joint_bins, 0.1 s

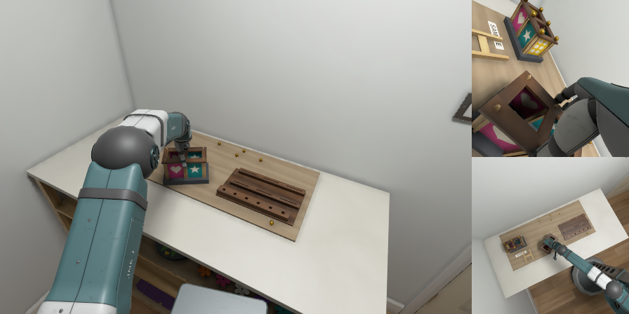R joints 80 54 65 24 -9, 194 -727 112, -9 -3 -100, 29 -96 1, 67, tips 15 -9 124, 15 101 125, 6 44 67. Torso joints 604. Base. Camera -120 5 724, 13 -78 -62, -98 -19 4

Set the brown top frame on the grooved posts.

128 128 128 128 128 195 128 126 128 128 131 128 128 128 129 128 128 128 128
